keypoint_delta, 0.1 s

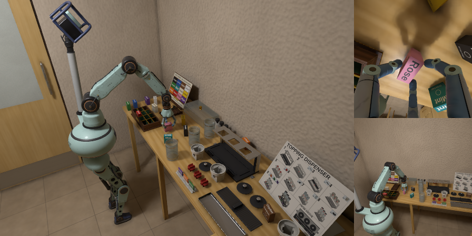R -120 1070 1638, 0 100 0, 40 0 -92, 54, tips 0 -34 146, 31 18 146, -30 17 146. Base. Camera 1130, -2 53 85, 100 5 0

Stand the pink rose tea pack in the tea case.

R500501500503500493497500507t500505500i496498500m504498500 B500500500
